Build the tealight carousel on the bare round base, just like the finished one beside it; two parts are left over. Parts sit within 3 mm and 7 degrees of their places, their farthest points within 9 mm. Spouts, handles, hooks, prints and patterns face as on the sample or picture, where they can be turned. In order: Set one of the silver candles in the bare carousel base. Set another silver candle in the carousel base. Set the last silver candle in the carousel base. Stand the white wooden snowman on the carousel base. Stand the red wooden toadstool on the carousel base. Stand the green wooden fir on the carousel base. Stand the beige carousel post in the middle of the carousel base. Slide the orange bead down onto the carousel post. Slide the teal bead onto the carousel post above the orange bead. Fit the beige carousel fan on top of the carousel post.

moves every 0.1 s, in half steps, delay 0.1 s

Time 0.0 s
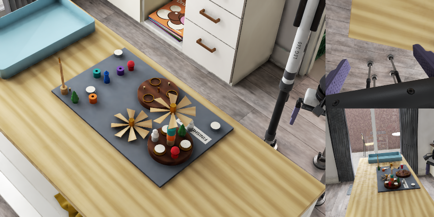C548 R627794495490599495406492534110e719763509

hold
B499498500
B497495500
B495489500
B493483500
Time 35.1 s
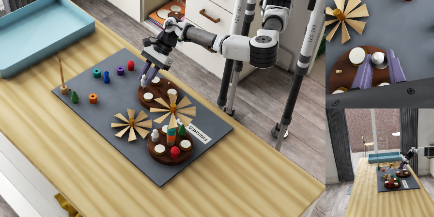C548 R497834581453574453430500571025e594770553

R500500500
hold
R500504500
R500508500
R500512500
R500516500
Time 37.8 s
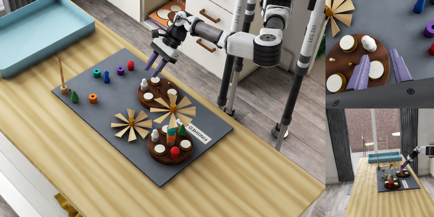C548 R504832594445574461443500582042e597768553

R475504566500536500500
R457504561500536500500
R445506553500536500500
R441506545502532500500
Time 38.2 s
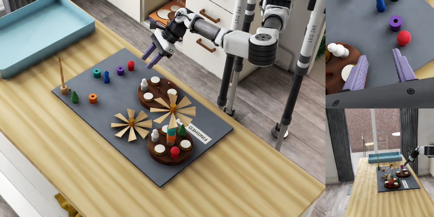C548 R498833607437574477466501594044e594768554

R443504539502526500500e464504513
R456502527500518500500
R472502516500510500500
R486500506
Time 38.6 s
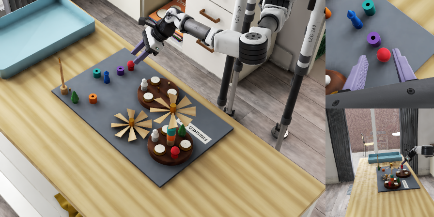C548 R487834614434574488482501598044e586770556

hold
hold
hold
R498510500
R496520500
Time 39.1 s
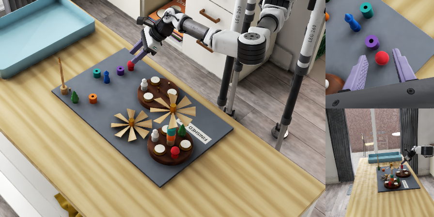C548 R486834615434574488483500599044e585770557

R492530498
R490536498
R490534498
R492528498
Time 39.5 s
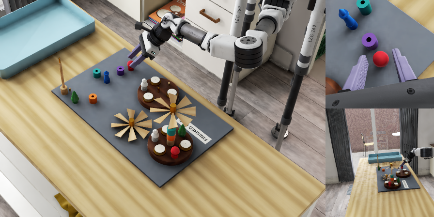C548 R484840615434574489483500599044e584774557

R496518498
R498510500
hold
hold
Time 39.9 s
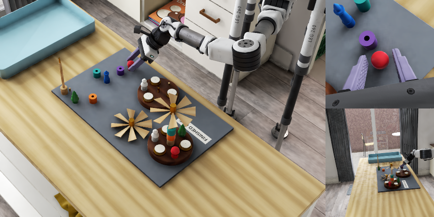C548 R483844614434574488483500598044e583777557

R500500500500500500481
hold
hold
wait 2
R500500500500500500494
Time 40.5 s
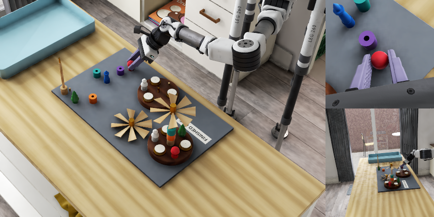C548 R483844614434574489483500598028e582778557

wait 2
R500486500e500486502
R504468498e508472500
R518448488500498500500e526462494
R536438473500494500500e548452487
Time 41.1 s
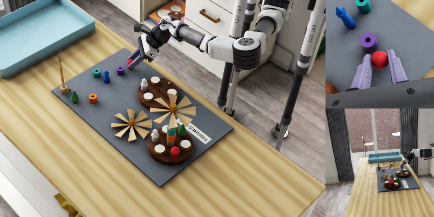C548 R484841614434574488483500598027e583775557

R561446453500490500500
R581464441500488500500
R585480429500486500500
R579488419500486500500e610482482
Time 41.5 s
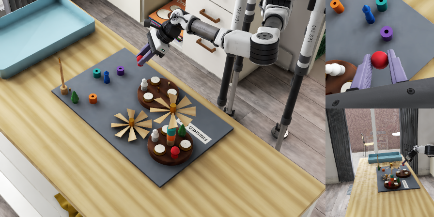C548 R495830606435574484477500597027e598767553

R567490407500486500500e608482490
R553490399500486500500e602486497
R536492393500486500500e586492501
R524498390500486500500e572496503
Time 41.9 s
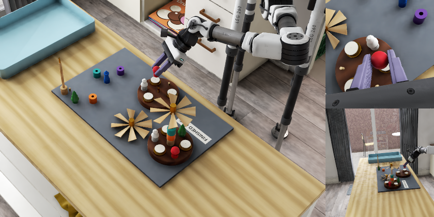C548 R509828587437574478467500594027e620764551

R517510402500488500500
R513524424500492500500
R507530454498496500500
R504528480
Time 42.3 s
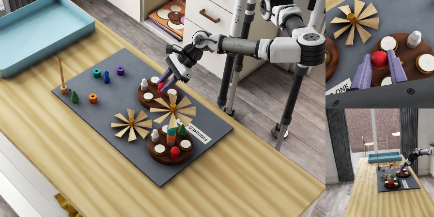C548 R513829567438574473460499591027e632765551

R502516496500498500500
hold
hold
R498504500
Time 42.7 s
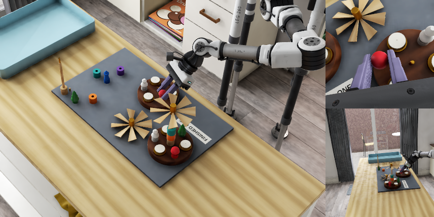C548 R514833564439574472458500591027e633768550

R498508500498500500500
R500512500
R500516500
R500520500
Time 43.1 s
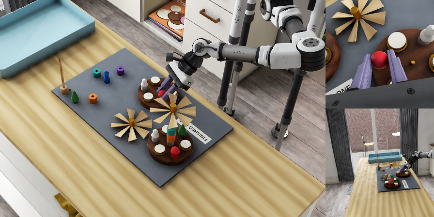C548 R514835564439574472458500591027e632769550

R500520500
R500512500
R500504500
hold
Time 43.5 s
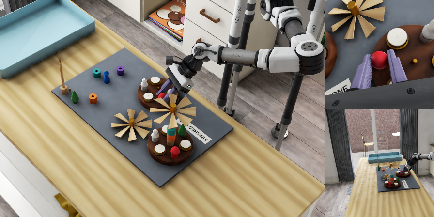C548 R514838564439574471458500591027e632772549

hold
R500500500500500500511
hold
hold
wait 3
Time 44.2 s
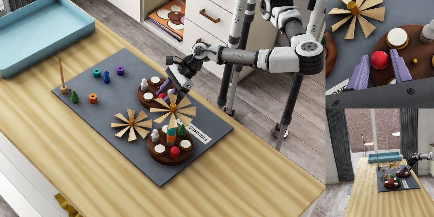C548 R514838564439574471458501591038e632772549

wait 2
R500486500e498480504
R496474500e500472504
R472466494500504500500
R444470485500508500500
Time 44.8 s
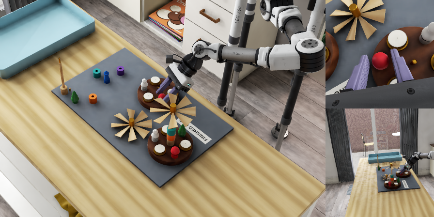C548 R514836564439574471458501591038e632769550

R416480477500512500500
R398488473500516500505
R390496476500518500500e416504501
R388500482500520500500e412508505
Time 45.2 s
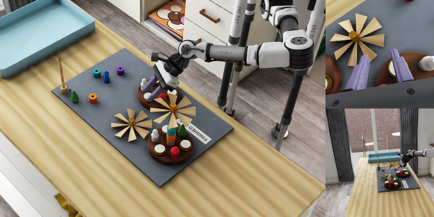C548 R498831560437574477466501594038e620767550

R386500492500520500500e410516509
R386500502500520500500e404520515
R386502514500522500500
R388502524500522500500
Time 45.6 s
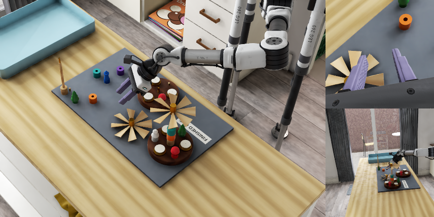C548 R474831559435574486480500598043e600770552

R388502532500520500500
R392500536500518500500
R405502537500514502500
R420502533500510502500
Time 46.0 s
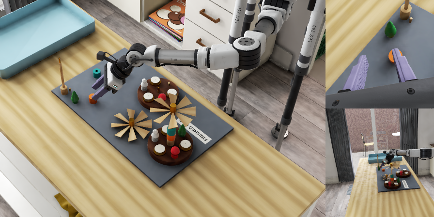C548 R451831565434575496494500600043e580777559

R444502523500506500500
R466500512498504500500
R484500506
hold
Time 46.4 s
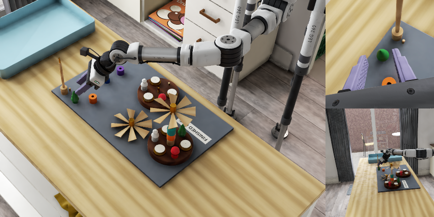C548 R438831570433575500500500600043e568781566

hold
hold
R496514498
R492528498
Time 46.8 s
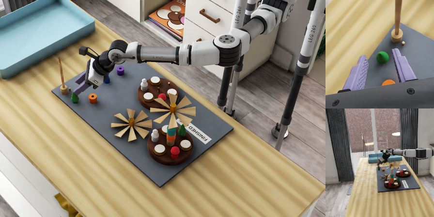C548 R437831570433574500500500600043e567781566

R488546498
R486554498
R486550500
R488540500
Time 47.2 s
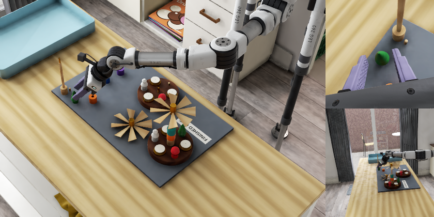C548 R435839570433574500500500600043e565786568

R492526498
R494518500
hold
hold
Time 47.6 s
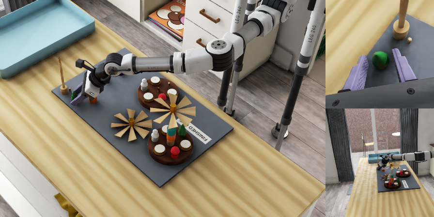C548 R433845570433574500500500600043e562790570

hold
R500500500502500500481
hold
R500500500500500500500
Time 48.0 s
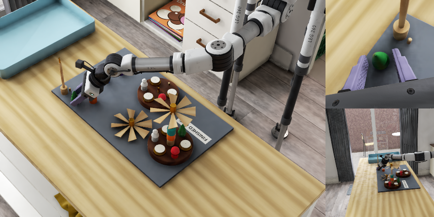C548 R433846570433574500500499600043e562790570

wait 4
R500500500500500500495
hold
hold
R500486500
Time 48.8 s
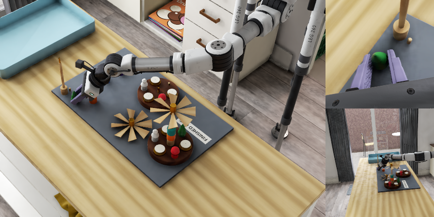C548 R433846570433574500500500600027e562790570

R502468500
R514440504500504500500
R532424508500508500500
R560424513500514500500
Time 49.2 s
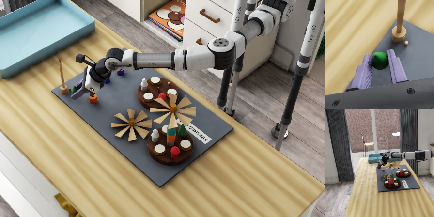C548 R435837570433574501502500600027e564786569

R584440519500516500500
R600460523502518500500
R606476526502520500500
R608486526502522498500
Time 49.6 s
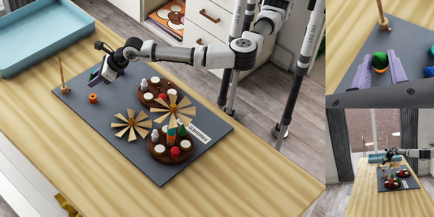C548 R453826574433574508513500599027e580778559

R610490526500522498500
R612492526500524500500
R612492526502524500500
R612492526502524498500
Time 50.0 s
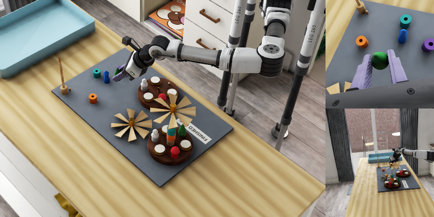C548 R476823579435574518528501596027e600777551

R610492526502522498500
R612494526500522500500
R612500526500522500500
R610514526502520500500
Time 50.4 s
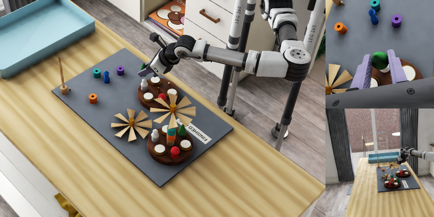C548 R499822584439574528543501590027e621779548

R602528525502518498500
R578546517502514500500
R552556511500510500500
R526552508500506498500
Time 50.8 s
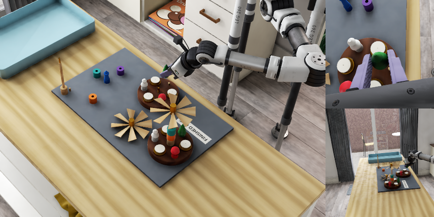C548 R518829588442574535553500585027e640785550

R510536504500504498500
R502518500
hold
hold
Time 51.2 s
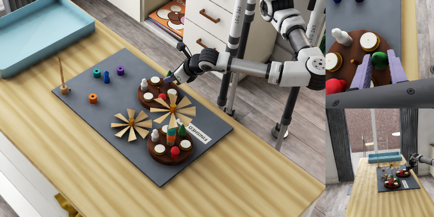C548 R521835589444574536555500584027e643789550

hold
R500502500
R500508500
R500514500
R500516500
R500518500
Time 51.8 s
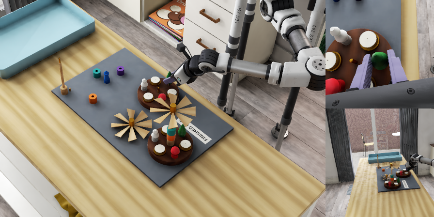C548 R521837589444574536555500584027e643790550

R502520500
hold
R500504500
hold
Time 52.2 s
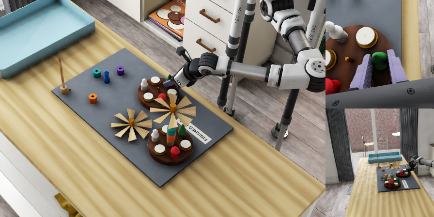C548 R521840589444574537555500584027e643792550

hold
R500500500500500502511
hold
R500500500500500500500
hold
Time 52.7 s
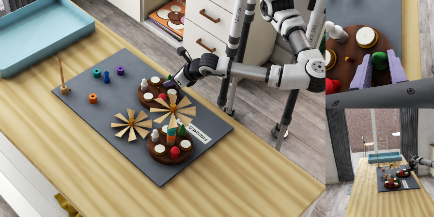C548 R521840589443574536555501584027e643792551

hold
hold
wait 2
R500486500
R496472504
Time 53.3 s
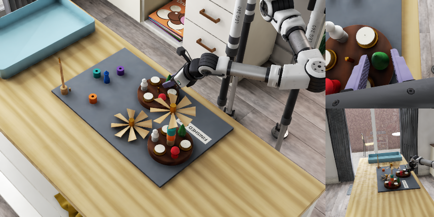C548 R521840589444574536555500584038e643792550

R476464514500496500500
R450464527502490500500
R427466539502482502500
R413472547500478502497
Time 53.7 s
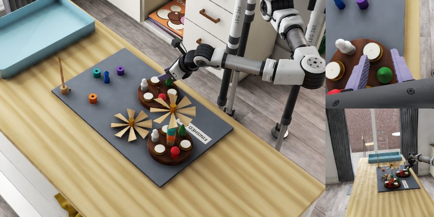C548 R514833593442574534551500586038e638787549

R407478553500474502500
R403482551500472502500
R399482543500468502500
R396482533500466502500
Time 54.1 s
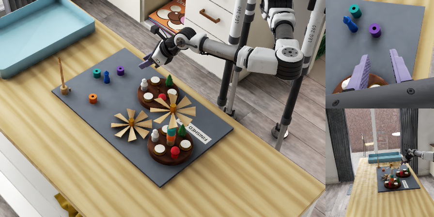C548 R494828604436573523534500594035e615777548

R394482518500466504500
R392482502500466504500
R392482482500466502500
R394482466500466502500
